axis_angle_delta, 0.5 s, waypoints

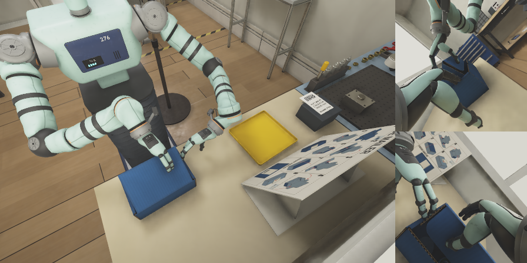R 547 36 902, 21 4 -98, 96 17 21, 55, tips 13 5 105, 18 73 105, 3 73 105. L 531 142 842, 7 -44 -90, -12 89 -45, 81, tips 13 10 103, 18 -88 105, 3 -90 105. Base. Camera 859 9 1463, -52 26 -81, 49 87 -4

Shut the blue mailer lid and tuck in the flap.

right position: -0.4 0.0 -2.0; rotation: -0.20 0.98 0.05 3.7; gripper: 4.2; thumb: -0.1 0.5 0.0; index: 0.0 0.0 0.0; middle: 0.0 0.0 0.0
left position: 0.0 0.1 -1.1; rotation: 0.95 0.29 -0.08 2.2; gripper: 7.2; thumb: 0.0 0.0 0.1; index: 0.1 0.2 0.0; middle: 0.1 1.5 0.2
base: 0.0 0.0 0.0
